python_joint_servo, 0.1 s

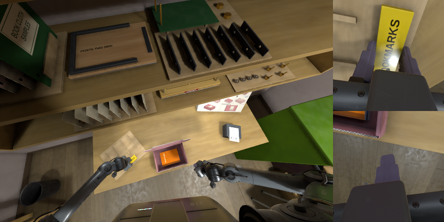R joints 4 63 -81 122 -11 -48 67, 122 -203 151, 8 19 -98, 49 -86 -12, 0. L joints -18 41 -35 91 -30 -46 19, 181 300 25, 0 0 -100, -79 -61 0, 40. Torso joints 780. Base. Head -5 69. Camera 216 -5 1007, 36 -3 -93, -9 -100 0
right.servo_j([0.071, 1.099, -1.422, 2.133, -0.198, -0.838, 1.175])
right.gripper.move(0.000)
left.servo_j([-0.310, 0.722, -0.614, 1.580, -0.516, -0.807, 0.339])
left.gripper.move(0.040)
torso.move(0.780)
base.move(0.000, 0.000, 0.000)
head.move(-0.087, 1.200)

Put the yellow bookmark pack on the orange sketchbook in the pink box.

right.servo_j([0.072, 1.100, -1.422, 2.133, -0.198, -0.837, 1.175])
left.servo_j([-0.307, 0.719, -0.618, 1.572, -0.512, -0.804, 0.334])
left.gripper.move(0.000)
